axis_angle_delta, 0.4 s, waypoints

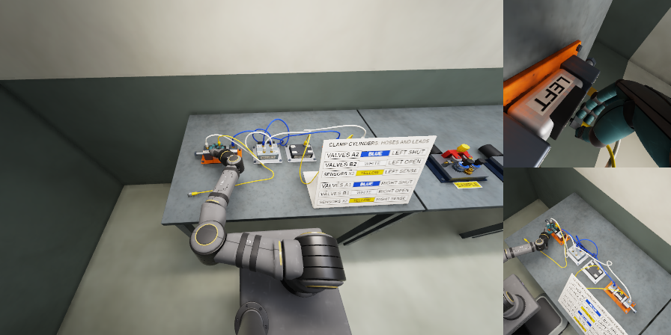R 595 284 930, 94 -9 -34, 9 100 -3, 7, tips 7 28 103, 19 47 105, 4 48 105. Base. Camera 9 155 1543, 59 -3 -81, -6 -100 0

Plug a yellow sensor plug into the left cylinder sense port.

position: 0.0 0.0 0.0; rotation: -0.52 0.85 -0.09 0.5; gripper: 1.2; thumb: 0.0 -0.2 0.0; index: 0.0 0.3 0.0; middle: 0.0 0.3 0.0
base: 0.0 0.0 0.0
